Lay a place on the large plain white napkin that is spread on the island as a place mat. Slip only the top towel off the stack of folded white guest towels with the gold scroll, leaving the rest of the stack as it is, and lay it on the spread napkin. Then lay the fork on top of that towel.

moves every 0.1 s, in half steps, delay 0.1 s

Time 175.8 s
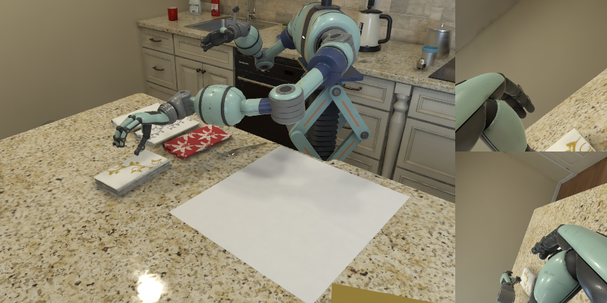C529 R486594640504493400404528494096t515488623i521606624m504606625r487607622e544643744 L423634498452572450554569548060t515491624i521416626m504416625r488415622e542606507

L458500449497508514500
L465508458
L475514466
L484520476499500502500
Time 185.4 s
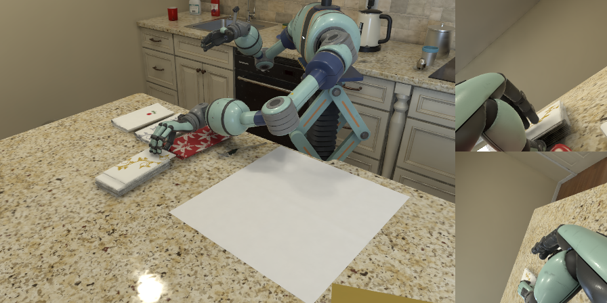C529 R486594640504493400404528494096t515488623i521606624m504606625r487607622e544643744 L440651522456567440540574553021t516474624i521438626m504437625r488436622e538617514

L500464496t499495500i500506500m500505500r500505500
L500458496497500501500t500495500i500507500m500505500r500505500
L497448492494500504500t500495500i500507500m500505500r500505500
L496442490491500507500t500495500i500506499m500505500r500505500
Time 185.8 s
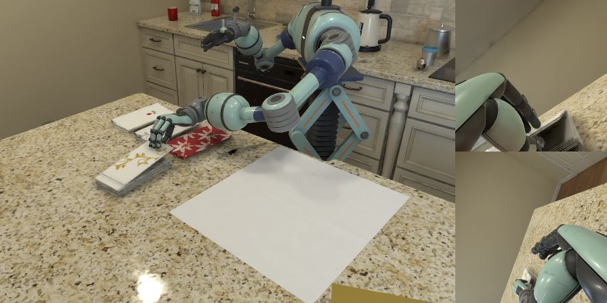C529 R486594640504493400404528494096t515488623i521606624m504606625r487607622e544643744 L440644521455566439540575552010t515469624i521445626m504443626r488442622e538615513

L494436487487500510500t500495500m500506500r500505500e484482507
L493430486484500513500t500497499i500504498m500501499r500506500e482480508
L493432486484500513500t501493497i500506498m500500498r500507500e484484508
L494434489485500511500t501488495i499508497m500501498e483486510
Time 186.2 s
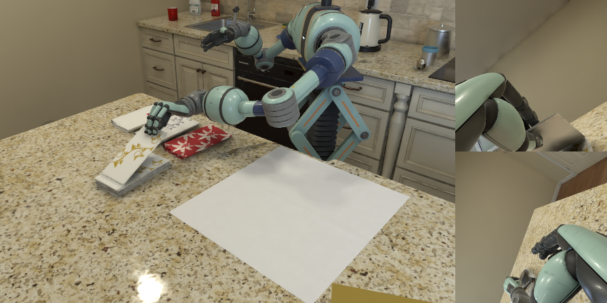C529 R486594640504493400404528494096t515488623i521606624m504606625r487607622e544643744 L437630518450556434533583545002t515465624i521449625m504447625r488448622e538610512

L497438490487500510500t501487496i499508497r500503499
L499446493491500507500i499509497r501503498
L500466496494500504500m500501500
Li499510496
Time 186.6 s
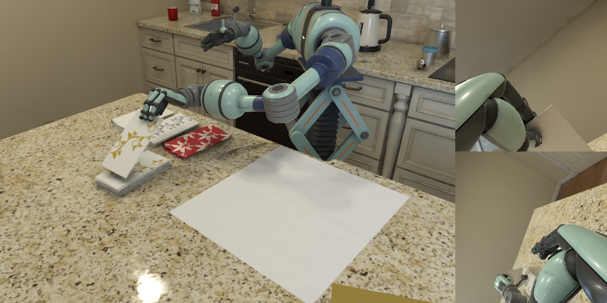C529 R486594640504493400404528494096t515488623i521606624m504606625r487607622e544643744 L436618516447548430528588538000t515463624i522449626m504448624r488451622e538607511

Lr500502499
Lr500501499
L504496502
R504490500e491492494 L504488502e484494513
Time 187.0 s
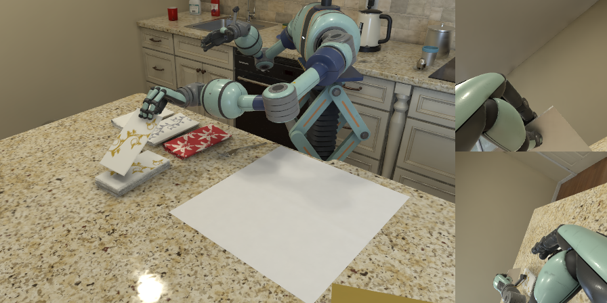C529 R486594640504493400404528494096t515488623i521606624m504606625r487607622e544643744 L436618516447547429528588538000t515464624i522450625m504449624r487450622e538606511

R504474500e491476494 L504474502e484480513
R504458502e491460494 L504458500e486466514
R504446500e488452493 L504446500e486460514
R504444500e486450492 L504444500e486458514
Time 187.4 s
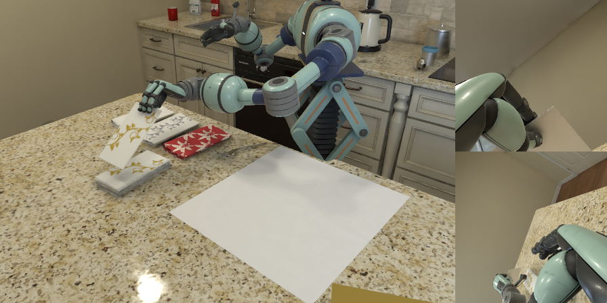C529 R486588641504493400404528494096t515488623i521606624m504606625r487607622e543639744 L436612516447547429528588537000t515464624i522450625m504449624r487450622e538602510

R504450500e488454493 L504450502e483460515
R502458501e494460493 L502460501e483464515
R503460499e494460493 L502460501e483466515
R504460500e496460494 L504460500e485466516
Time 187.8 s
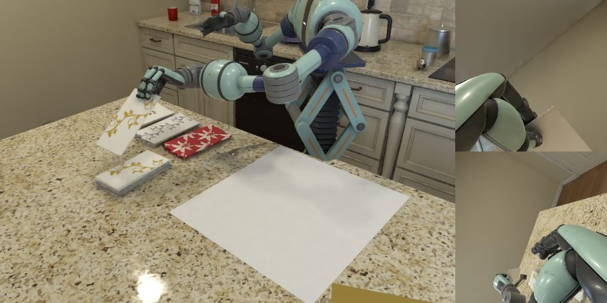C529 R486577640504493400404528494096t515488623i521606624m504606625r487607622e542627744 L436601516447547429528588538000t515464624i522450625m504449624r487450622e538590510

R504458500e496458494 L504458500e485464516
R504466500e500460496 L504466500e482466517
R504478500e500472496 L504478502e482476517
hold
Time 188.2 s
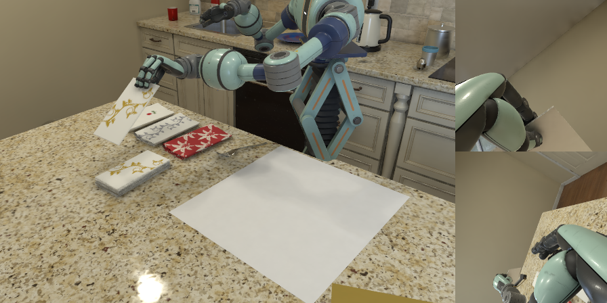C529 R486571640504493400404528494096t515488623i521606624m504606625r487607622e543620744 L436594516447547429528588538000t515464624i522450625m504449624r487450622e538583510

hold
Lm500501499
hold
hold
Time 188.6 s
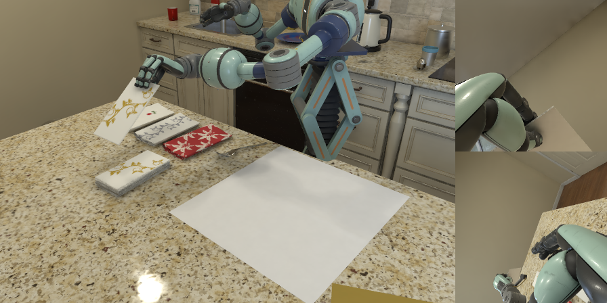C529 R486571640504493400404528494096t515488623i521606624m504606625r487607622e544619744 L436594516447547429528588538000t515464624i522450625m504449623r487450622e538582510

L531500487
L561506473
L585510461
L596512455500502500500
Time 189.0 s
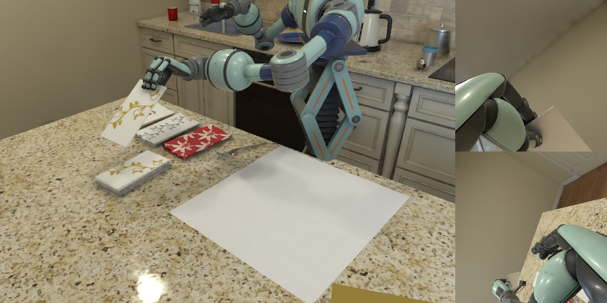C529 R486571641504493400404528494096t515488623i521606624m504606625r487607622e544619744 L443595513447547429528588538000t515464624i522450625m504449623r487450622e543582507

L601514453500504500500e573490458
L604516452e579484461
L601514454502502501500e578484467
L603514453503504499500e582482473
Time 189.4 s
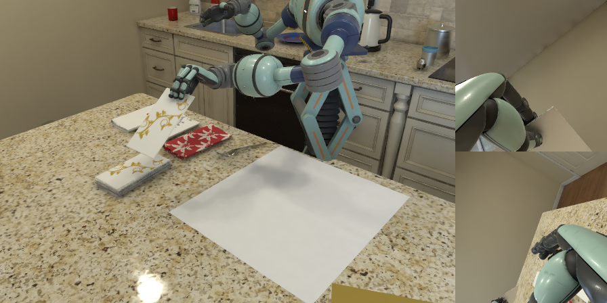C529 R486570640504493400404528494096t515488623i521606624m504606625r487607622e544619744 L464599503446547431529588537000t515464624i522450625m504449623r487450622e561579496

L603516453501504498500e580476478
L604514452
L602514451500504500500
L601514453501504498500
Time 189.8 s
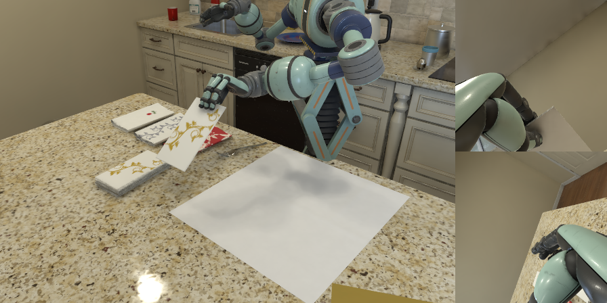C529 R486570640504493400404528494096t515488623i521606624m504606625r487607622e544619744 L485602493444548432531588537000t515464624i522450625m504449623r487450622e583572490

L604514452501504498500
L604516452501504498500
L601516453
L603516453500504500500
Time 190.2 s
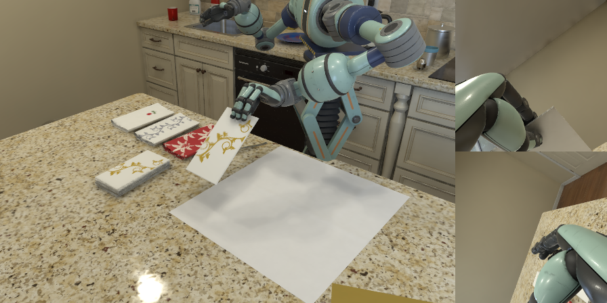C529 R486570640504493400404528494096t515488623i521606624m504606625r487607622e544619744 L508606482442549435533587537000t515464624i522450625m504449623r487450622e609559491

L603516453e560460518
L604516452503504499500e551466523
L599520454e542470519
L593528458
